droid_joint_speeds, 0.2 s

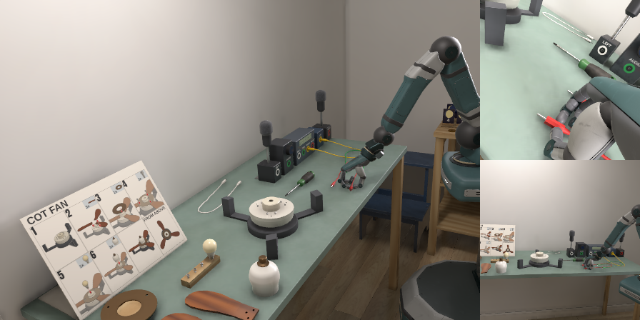R joints -15 15 136 -11 25, 496 146 -4, 2 27 -96, 100 -9 0, 1, tips 18 33 107, 19 56 109, 6 43 74. Torso joints 484. Base. Camera 463 1680 746, 27 -89 -37, -96 -25 -10

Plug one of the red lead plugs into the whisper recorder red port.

[0.00, 0.00, 0.00, 0.00, 0.00, 1.00, 0.005, 0.068, -0.029, 0.011, -0.054, -0.033, 0.000, -0.001, -0.017, 0.000, 0.000, 0.000, 0.00]
